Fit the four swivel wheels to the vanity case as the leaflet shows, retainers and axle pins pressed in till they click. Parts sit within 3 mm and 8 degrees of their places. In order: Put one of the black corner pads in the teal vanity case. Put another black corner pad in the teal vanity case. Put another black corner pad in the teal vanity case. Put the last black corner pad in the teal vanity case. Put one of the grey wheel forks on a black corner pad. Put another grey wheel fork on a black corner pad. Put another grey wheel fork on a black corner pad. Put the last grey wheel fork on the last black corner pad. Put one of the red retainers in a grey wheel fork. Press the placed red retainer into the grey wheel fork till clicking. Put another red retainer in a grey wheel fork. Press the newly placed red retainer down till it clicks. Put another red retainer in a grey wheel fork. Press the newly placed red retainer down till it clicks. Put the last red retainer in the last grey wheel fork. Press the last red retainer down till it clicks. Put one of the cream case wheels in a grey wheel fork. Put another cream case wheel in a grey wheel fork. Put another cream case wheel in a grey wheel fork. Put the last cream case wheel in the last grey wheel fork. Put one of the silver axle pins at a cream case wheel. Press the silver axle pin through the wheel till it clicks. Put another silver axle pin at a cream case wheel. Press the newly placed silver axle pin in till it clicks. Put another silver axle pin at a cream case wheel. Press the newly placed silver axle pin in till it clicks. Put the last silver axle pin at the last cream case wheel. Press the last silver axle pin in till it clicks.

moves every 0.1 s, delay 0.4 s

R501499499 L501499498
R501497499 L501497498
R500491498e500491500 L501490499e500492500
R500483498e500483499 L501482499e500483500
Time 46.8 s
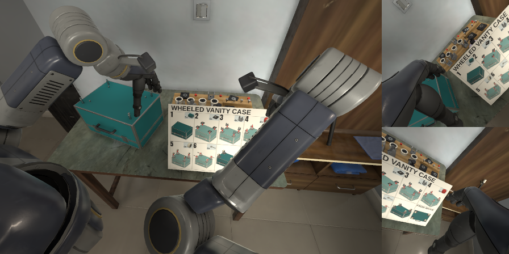C547 R554584323500600500535500594096t515488623i521606624m504606625r487607622l472604602e498580264 L470579345500600500465500406096t515512623i521394624m504394625r487393622l472396602e397568300

R501476498e500477500 L501476498e500477500
R501473498e501475502 L500473497e501476501
R501474499e501476502 L500473498e501477501
R501476499e500477501 L501476499e500477501
R500480499e500480500 L501480499e500480500
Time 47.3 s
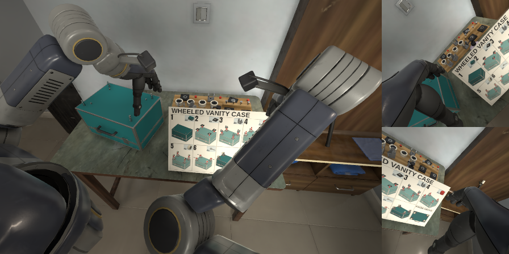C547 R554583323500600500535500594096t515488623i521606624m504606625r487607622l472604602e498581264 L470579345500600500465500406096t515512623i521394624m504394625r487393622l472396602e397568300

R500483498e500483499 L500483499e500483499
R501489498e500488497 L500488498e499488498
L501495498
hold
hold
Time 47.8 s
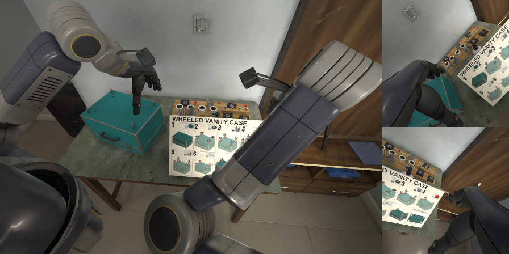C547 R554582323500600500535500594096t515488623i521606624m504606625r487607622l472604602e498578265 L470577345500600499465500406096t515512623i521394624m504394625r487393622l472396602e397566300

hold
hold
hold
R501497500501500500500
R503494503503500499500e503502504
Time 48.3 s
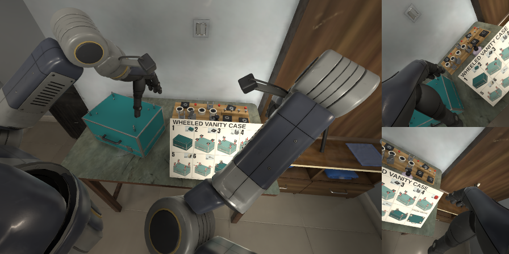C547 R554584323500600500535500594096t515488623i521606624m504606625r487607622l472604602e498580264 L470580345500600499465500406096t515512623i521394624m504394625r487393622l472396602e397568300

R504490507505499499500e506504507
R506486511507499498500e510505510
R507481514509499497500e513506512
R508478516510498497500e515506514
R508475518512498496500e520507516
R508473520513497495500e523510517
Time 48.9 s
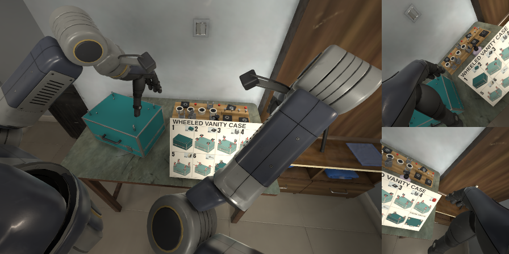C547 R555581325501600503535496594096t515488623i521606624m504606625r487607622l472604602e500580266 L470579345500600500465500406096t515512623i521394624m504394625r487393622l472396602e397568300

R507471521513496494500e527511518
R506470522513495493500e530511518
R503471522512493492500e533512517
R500474521511492492500e536513516
R498479521510491491500e541514515
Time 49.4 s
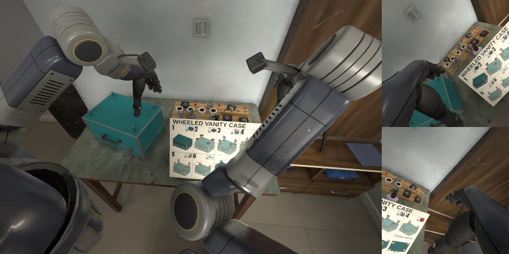C547 R558571334507598521531478592096t515488623i521606624m504606625r487607622l472604602e509584273 L470579345500600500465500406096t515512623i521394624m504394625r487393622l472396602e397568300

R496485520508489491500e544515512
R496490519506488491500e547513510
R498494515504487490500e549510508
R502495511502487489500e550506507
R507494506501488487500e552500505
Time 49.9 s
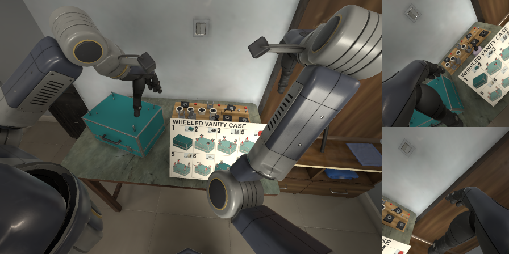C547 R559555349518588544512453588096t515488623i521606624m504606625r487607622l472604602e527591283 L470579345500600500465500406096t515512623i521394624m504394625r487393622l472396602e397568300

R511496502500488486500e554498501
R514501500498487485500e555496497
R516508498495487485500e555495493
R519515496492488486500e555494489
R523521493491489488500e554494484
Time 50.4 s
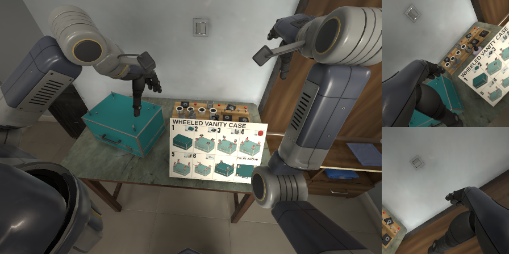C547 R559551358524581554482449584096t515488623i521606624m504606625r487607622l472604602e554595287 L470579345500600500465500406096t515512623i521394624m504394625r487393622l472396602e397568300

R527522490491491490500e553493479
R530521487491492493500e551491474
R533521484490493495500e548490471
R535521481490495497500e545490467
R536523479490496499500e541491464
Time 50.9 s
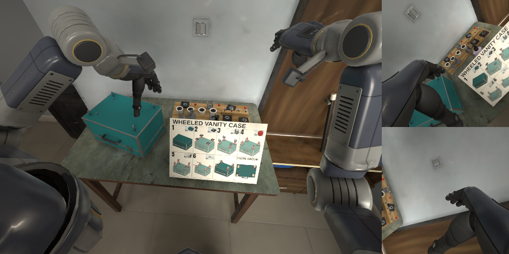C547 R567556358533579552454465582096t515488623i521606624m504606625r487607622l472604602e583592282 L470579345500600500465500406096t515512623i521394624m504394625r487393622l472396602e396568300

R536524476490497501500e537491461
R534525472489498502500e534489459
R533525470489499504500e529489458
R531525468489500506500e524490458
R529524466490501507500e520490457
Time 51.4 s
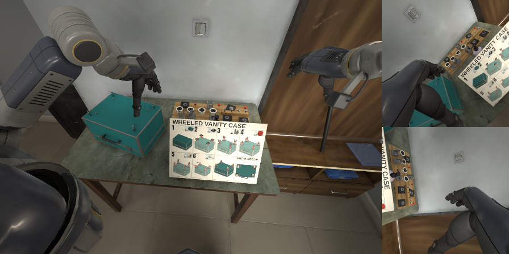C547 R587570349536584541440488579096t515488623i521606624m504606625r487607622l472604602e609587266 L470579345500600500465500406096t515512623i521394624m504394625r487393622l472396602e396568300

R527523465490502507500e516491459
R524521466491502508500e513490459
R521520467492503509500e509492463
R519517468493503509500e506492465
R516514469494503508500e504492468
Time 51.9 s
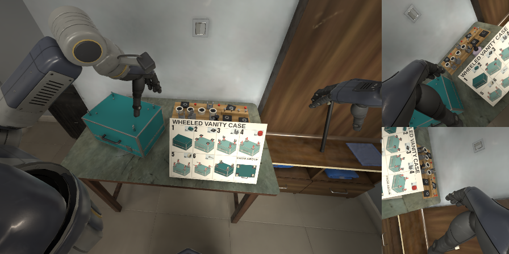C547 R602583334530592525440498580096t515488623i521606624m504606625r487607622l472604602e624582243 L470579345500600499465500406096t515512623i521394624m504394625r487393622l472396602e396568300

R513513471494504508500e502494471
R511511474495504508500e501493475
R509509477496504507500e500493478
R507507481497503506500e499496480
R505505484498503505500e499496486
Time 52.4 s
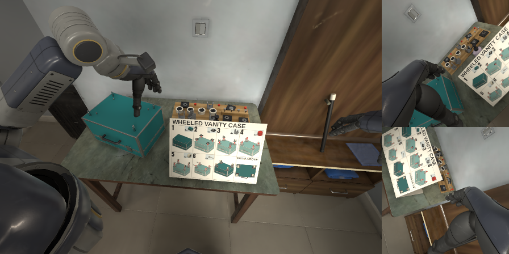C547 R615595315515598509444501583096t515488623i521606624m504606625r487607622l472604602e629578222 L470579345500600500465500406096t515512623i521394624m504394625r487393622l472396602e396568300

R504504487498502504500e499497489 L499500499
R502502491499502503500e499498493
R501501495e500498498
hold
hold
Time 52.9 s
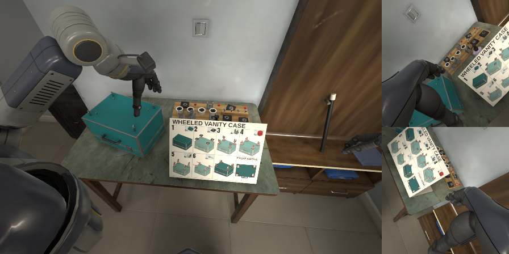C547 R619600303503600501450500586096t515488623i521606624m504606625r487607622l472604602e629575210 L470579345500600500465500406096t515512623i521394624m504394625r487393622l472396602e396568300

hold
hold
hold
hold
R499499498
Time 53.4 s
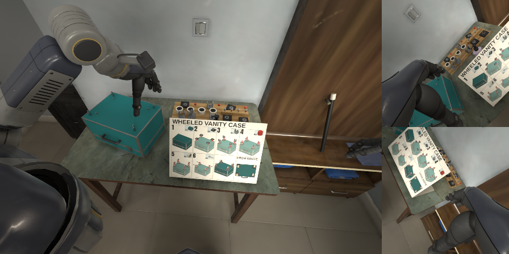C547 R620600301500600500451500587096t515488623i521606624m504606625r487607622l472604602e628574207 L470579345500600500465500406096t515512623i521394624m504394625r487393622l472396602e396568300

hold
R499499498
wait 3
B502501499
B507503497
B516507494
B524511490
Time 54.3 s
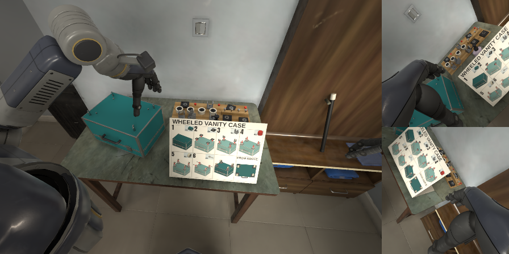C547 R620600301500600500451500587096t515488623i521606624m504606625r487607622l472604602e628574207 L470579345500600500465500406096t515512623i521394624m504394625r487393622l472396602e396568300

B532514487
B539516485
B545519483
B550521480
B553522478
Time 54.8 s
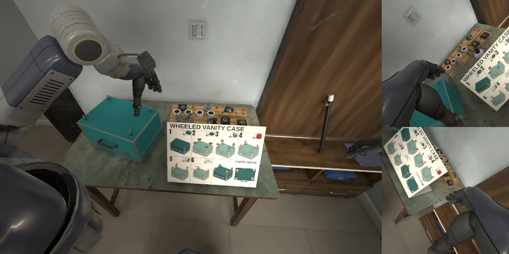C547 R620600301500600501451500587096t515488623i521606624m504606625r487607622l472604602e629574208 L470578346500600500465500406096t515512623i521394624m504394625r487393622l472396602e396568300

B556523477
B557524477
B558524477
B556523478
B554522478
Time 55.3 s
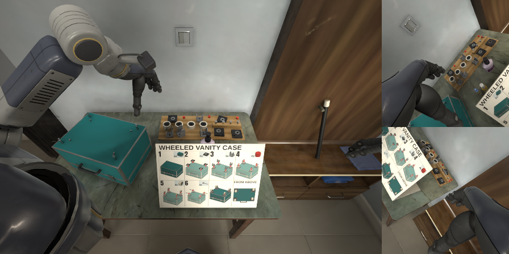C547 R620600301500600500451500587096t515488623i521606624m504606625r487607622l472604602e629574208 L470579346500600500465500406096t515512623i521394624m504394625r487393622l472396602e396568301

B550521479
B546520481
B540517484
B534514487
B526511490
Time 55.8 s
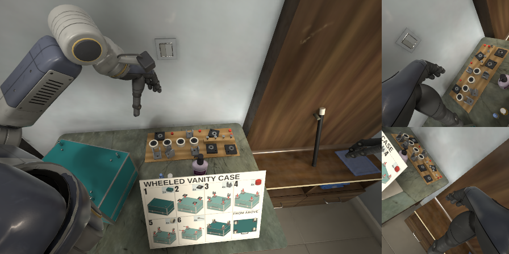C547 R620600300500600500451500587096t515488623i521606624m504606625r487607622l472604602e629574204 L470579345500600499465499406096t515512623i521394624m504394625r487393622l472396602e396568296

B518508493
B510505496
hold
hold
hold
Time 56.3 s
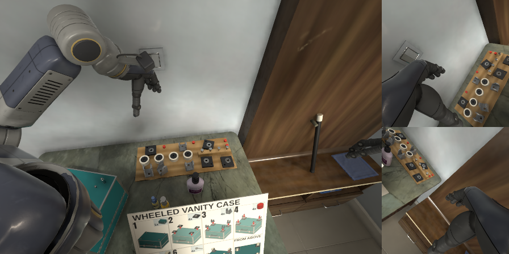C547 R620600300500600500451500587096t515488623i521606624m504606625r487607622l472604602e628574205 L470579345500600499465499406096t515512623i521394624m504394625r487393622l472396602e396568299

hold
hold
hold
hold
hold
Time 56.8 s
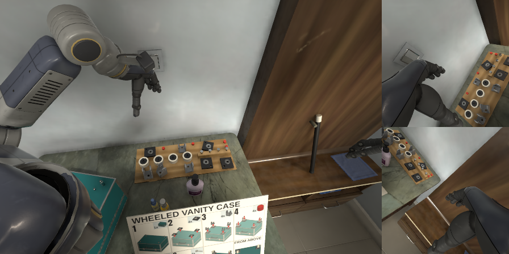C547 R620600300500600500451500587096t515488623i521606624m504606625r487607622l472604602e628574207 L470578345500600500465500406096t515512623i521394624m504394625r487393622l472396602e396568300

hold
hold
hold
Li501500500r500507501l500501501
Li502500500m501500500r500533498l501518507
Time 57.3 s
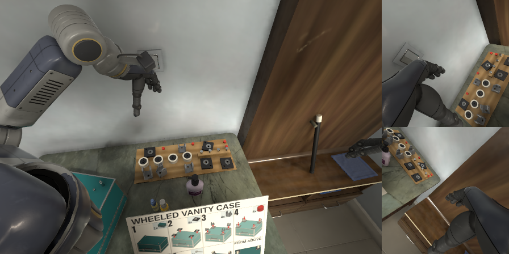C547 R620600300500600500451500587096t515488623i521606624m504606625r487607622l472604602e628574207 L470579345500600500465500406096t515512623i521394624m504394625r487393622l472396602e396568300

Li502500500m502500500r501561474l505549500
Lr502555453l507562474
Lr500530451l505543454
Lr501507473
Lr501501489
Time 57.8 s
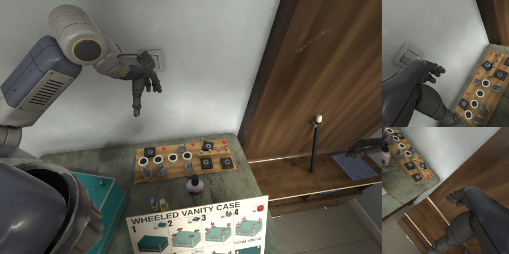C547 R620600301500600500451500587096t515488623i521606624m504606625r487607622l472604602e628574207 L470579345500600499465500406096t515512623i522395624m505394625r488416622l473407607e396568300

Lr501500495l500500493
L502503500500501500500t500495501i501506501m500505500l501500496
L508510501500504500500
L516520503500507500500t500495501m500505500
L525531505500510500500t500495501i500502500m500501500l500500499
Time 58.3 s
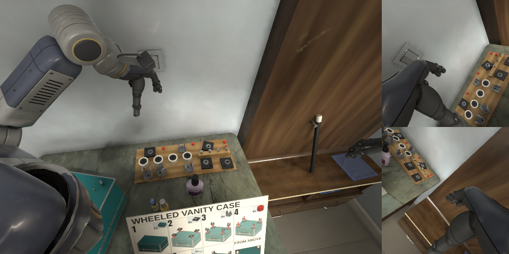C547 R620600301500600500451500587096t515488623i521606624m504606625r487607622l472604602e628574207 L470579345500600500465500406096t515512623i523394624m506394625r490460569l478461564e396568300

L531539507500512500500t500498500i499500500m500502500
L535543508501514500500e514524510
L536545507501515499500t500501500e517524509
L536546507501515499500e519525509
L537546508501515500500i501500500e521524510
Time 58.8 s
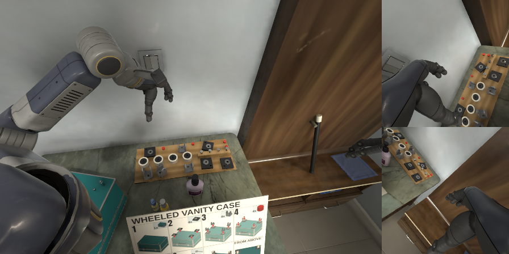C547 R620600301500600500451500587096t515488623i521606624m504606625r487607622l472604602e628574207 L477587347500600499456499410091t515506624i524401625m506399625r490460566l479461560e399573303

L537545508501515500500e524521511
L537545508500515499500e523520509
L536546508500515499500e525519509
L536546508501515499500e527517510
L536546508501515499500
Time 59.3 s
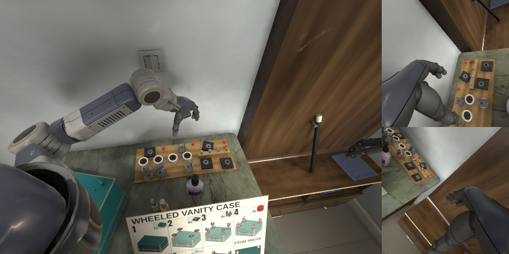C547 R620600300500600500451500587096t515488623i521606624m504606625r487607622l472604602e628574207 L499614352499600499431499428090t515506625i524400625m506400625r490460566l479461559e409586309

L536545509501514500500
L536545509501514500500
L537545509501515499500
L537546509501515499500e542509509
L535544509500514499500e545507507
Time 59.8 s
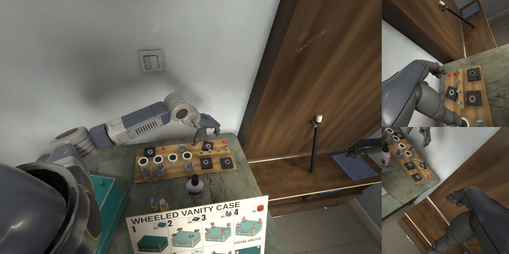C547 R620600300500600500451500587096t515488623i521606624m504606625r487607622l472604602e628574207 L519639357500600499413499450090t515506625i524400625m506400625r490460566l479461559e422596314

L533541508500513499500e548508504
L528535507501511499500e546507501
L521526506501509499500
L513515504501505499500
L505505501501502499500
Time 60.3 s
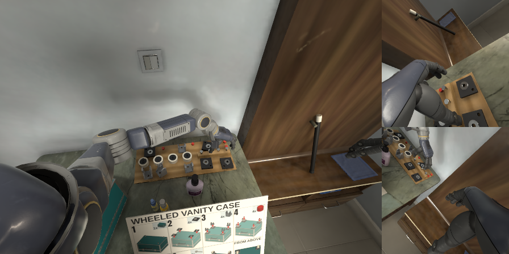C547 R620600300500600500451500587096t515488623i521606624m504606625r487607622l472604602e628574207 L539664361499600499403499476090t515506625i524400625m506400625r490460566l479461559e444602319

hold
hold
hold
hold
hold
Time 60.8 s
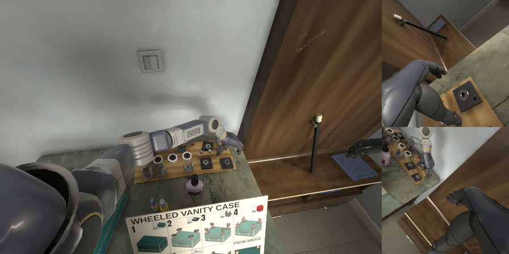C547 R620600300500600500451500587096t515488623i521606624m504606625r487607622l472604602e628574206 L547675364500600500401500487090t515506625i524400625m506400625r490460566l479461559e460604319

L498499499
hold
hold
hold
L499508495t500496500i500505500m500505500
L499517492
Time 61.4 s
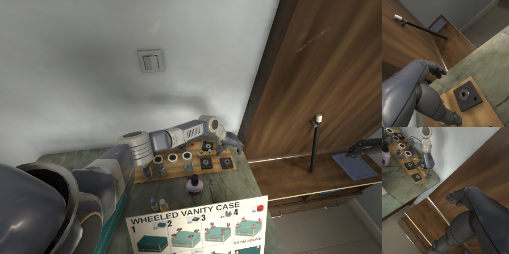C547 R620600300500600500451500587096t515488623i521606624m504606625r487607622l472604602e628574207 L547675364500600500401500487090t515506625i524400625m506400625r490460566l479461559e460604319

L499525490499500500500t500496500i500505500m500505500
L499527491t500496500i500505500m500505500
L499525493t500496500i500505500m501505500
L499519497t500496500i500505500m501505500
L499511498t500497500i500505500m500505500
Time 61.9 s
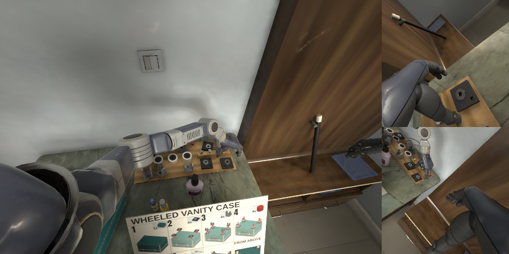C547 R620600300500600500451500587096t515488623i521606624m504606625r487607622l472604602e628574207 L547678362500600500401500487083t515503625i524405625m506404625r490460566l479461559e460606318

Lt500497500i500505500m500505500
L499499500t500497500i500505500m500505500
Lt500497500i500505500m500505500
Lt500497500i500505500m500505500
Lt500497500i500505500m500505500
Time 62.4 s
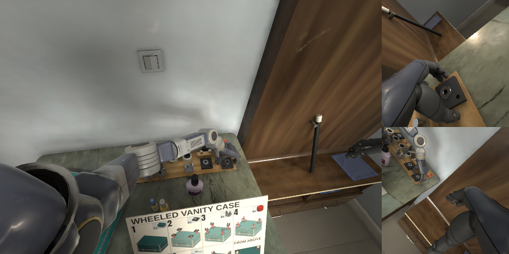C547 R620600300500600500451500587096t515488623i521606624m504606625r487607622l472604602e628574207 L547690360500600499401500487070t515497625i524412625m507412625r490460566l479461559e465610314

Lt500497500i500505500m500505500
Lt500496500i500505500m500505500
Lt500497500i500501500m500501500
Lt500487499i499505499m500504498r500499498l500499498
Lt501478498i499509499m500508498r500500497l501500497
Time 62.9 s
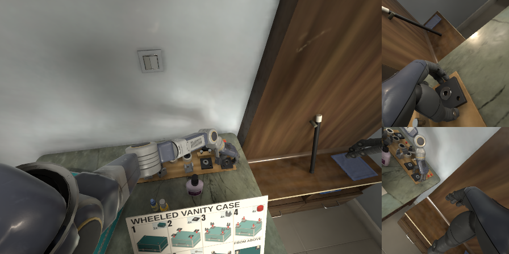C547 R620600300500600500451500587096t515488623i521606624m504606625r487607622l472604602e628574207 L547690360500600499401500487058t515493625i524420625m506419625r490460566l479461559e466610314

Lt501476497i499511498m500511497l501500497
Lt501476497i499513498m499513497r500500497l501500497
Li499514498r500500497
L499497499l500500498
L499488499t502475496i499513498r499500497l500500498
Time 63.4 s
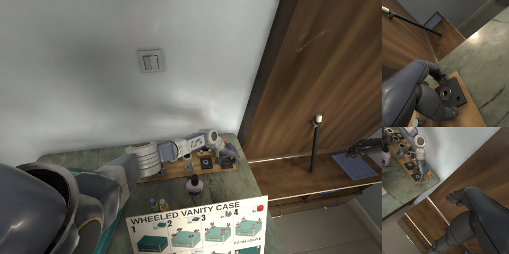C547 R620600300500600500451500587096t515488623i521606624m504606625r487607622l472604602e628574207 L547690360500600499401500487054t515490625i524422625m507421625r491460564l479461557e466610314

L497478499e487492508
L487467501500498500500r500499497l500499498
L475459503500496500500
L464456506500494500500
L457457507500493500500r499499499l500499499e454489502
